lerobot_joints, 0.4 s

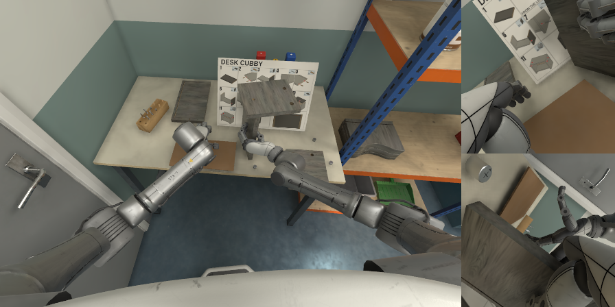R joints 18 34 -52 89 58 16 -111, 677 -129 928, 100 8 -1, -8 100 0, 11, tips 16 34 134, 25 61 135, 7 61 135, -11 61 131. L joints 26 12 -43 82 3 -63 42, 649 53 856, -2 1 -100, -98 19 2, 104, tips 6 36 117, 24 -137 117, 7 -138 117, -12 -138 113. Torso joints 899. Base. Head -5 56. Camera 126 -8 1585, 56 -5 -83, -9 -100 0
{"right_j1.pos": 18.4, "right_j2.pos": 33.9, "right_j3.pos": -52.3, "right_j4.pos": 89.2, "right_j5.pos": 57.7, "right_j6.pos": 15.5, "right_j7.pos": -110.9, "right_grip.pos": 11, "right_thumb_x.pos": 15.8, "right_thumb_y.pos": 33.6, "right_thumb_z.pos": 133.9, "right_index_x.pos": 25.1, "right_index_y.pos": 60.7, "right_index_z.pos": 135.3, "right_middle_x.pos": 6.7, "right_middle_y.pos": 61.0, "right_middle_z.pos": 135.1, "right_ring_x.pos": -11.2, "right_ring_y.pos": 60.5, "right_ring_z.pos": 131.2, "left_j1.pos": 26.3, "left_j2.pos": 11.7, "left_j3.pos": -43.4, "left_j4.pos": 81.6, "left_j5.pos": 3.3, "left_j6.pos": -63.4, "left_j7.pos": 41.6, "left_grip.pos": 100, "left_thumb_x.pos": 6.0, "left_thumb_y.pos": 35.7, "left_thumb_z.pos": 117.3, "left_index_x.pos": 24.5, "left_index_y.pos": -137.1, "left_index_z.pos": 116.9, "left_middle_x.pos": 6.7, "left_middle_y.pos": -137.6, "left_middle_z.pos": 116.8, "left_ring_x.pos": -11.6, "left_ring_y.pos": -138.1, "left_ring_z.pos": 113.3, "t1.pos": 898.6, "forward.pos": 0.0, "left.pos": 0.0, "turn_left.pos": 0.0, "pan.pos": -5.1, "tilt.pos": 55.9}

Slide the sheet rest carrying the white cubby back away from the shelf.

{"right_j1.pos": 18.6, "right_j2.pos": 33.9, "right_j3.pos": -52.7, "right_j4.pos": 88.8, "right_j5.pos": 57.7, "right_j6.pos": 16.0, "right_j7.pos": -110.6, "right_grip.pos": 1, "right_thumb_x.pos": 17.8, "right_thumb_y.pos": 89.6, "right_thumb_z.pos": 97.9, "right_index_x.pos": 18.2, "right_index_y.pos": 26.7, "right_index_z.pos": 114.4, "right_middle_x.pos": 5.6, "right_middle_y.pos": 46.1, "right_middle_z.pos": 127.3, "right_ring_x.pos": -11.1, "right_ring_y.pos": 50.6, "right_ring_z.pos": 127.4, "left_j1.pos": 27.6, "left_j2.pos": 12.4, "left_j3.pos": -47.8, "left_j4.pos": 74.5, "left_j5.pos": 3.8, "left_j6.pos": -56.2, "left_j7.pos": 46.0, "left_grip.pos": 100, "left_thumb_x.pos": 6.3, "left_thumb_y.pos": 35.9, "left_thumb_z.pos": 117.2, "left_index_x.pos": 24.5, "left_index_y.pos": -137.2, "left_index_z.pos": 116.8, "left_middle_x.pos": 6.7, "left_middle_y.pos": -137.4, "left_middle_z.pos": 116.8, "left_ring_x.pos": -11.6, "left_ring_y.pos": -138.1, "left_ring_z.pos": 113.4, "t1.pos": 899.6, "forward.pos": 0.2, "left.pos": 0.0, "turn_left.pos": 0.0, "pan.pos": -5.1, "tilt.pos": 55.9}
